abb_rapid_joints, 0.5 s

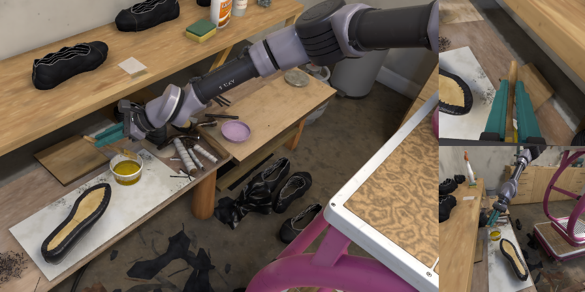R joints 24 118 63 63 -8 -7 76, 943 140 189, 58 57 -58, 77 -61 18, 10. Camera 264 489 945, 43 -55 -72, -71 -69 10
MoveAbsJ [24.2,117.9,62.8,63.5,-8.2,-6.7,75.7], vmax, fine, tool0;
g_MoveTo 10.5;

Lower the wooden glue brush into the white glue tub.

MoveAbsJ [23.4,118.3,59.6,61.8,-45.9,-15.7,127.2], vmax, fine, tool0;
g_MoveTo 0.1;
